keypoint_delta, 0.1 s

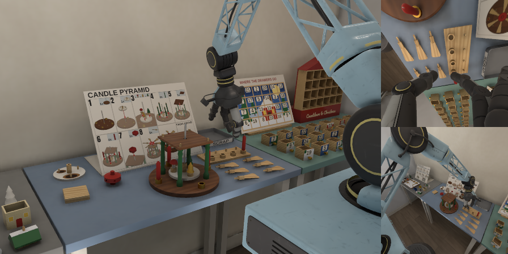R 166 400 1248, 20 97 13, -34 -5 94, 29, tips 0 -28 176, 30 125 157, 0 25 178, -30 123 159. Camera 534, 1 30 95, 100 -3 0

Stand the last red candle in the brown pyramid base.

R522501506499501517465500508t500500500i500500500m500500500r500503498
